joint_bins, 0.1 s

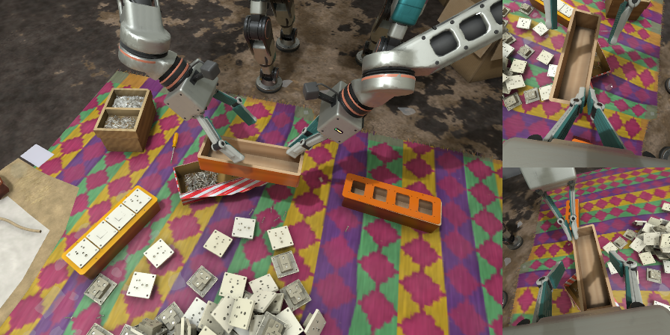R joints 71 22 -49 65 98 -65 110, 600 -86 247, -5 67 -74, 100 9 1, 100. L joints 77 21 -76 71 69 -44 150, 558 25 203, 5 -50 -86, -99 -10 0, 6. Torso joints 10. Camera 1033 85 772, -55 -20 -81, -32 95 -1

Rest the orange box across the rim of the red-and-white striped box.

128 128 128 128 128 128 128 178 128 128 128 128 128 128 128 0 128
